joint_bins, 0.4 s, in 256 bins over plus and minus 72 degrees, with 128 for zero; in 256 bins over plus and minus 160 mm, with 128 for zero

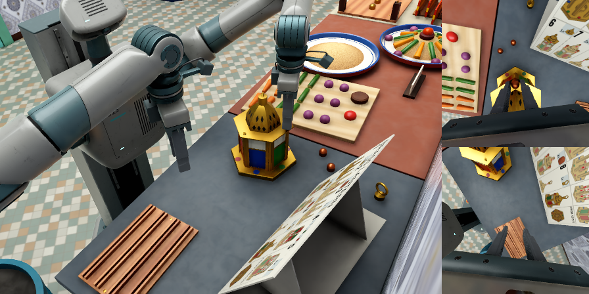R joints 124 29 -83 108 -54 102 23, 454 -98 240, 0 0 -100, 88 -47 0, 42. L joints 131 45 -110 113 -61 89 90, 507 239 150, 0 0 -100, 47 -88 0, 27. Torso joints 488. Base. Camera 939 -449 794, -53 52 -67, 75 66 -8

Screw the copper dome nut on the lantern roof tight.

128 128 128 128 128 128 128 85 128 128 128 128 128 128 128 25 128 128 128 128
